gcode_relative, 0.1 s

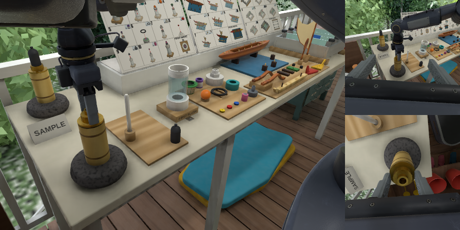R 608 -32 174, 0 0 -100, -92 39 0, 49. L 352 181 444, 69 -67 -27, -71 -70 -4, 110. Camera 198 246 456, 47 -71 -53, -83 -56 2

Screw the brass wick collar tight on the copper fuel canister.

T1 G91 G1 X0.0 Y0.0 Z0.0 A0.0 B0.0 C11.5 S49.4
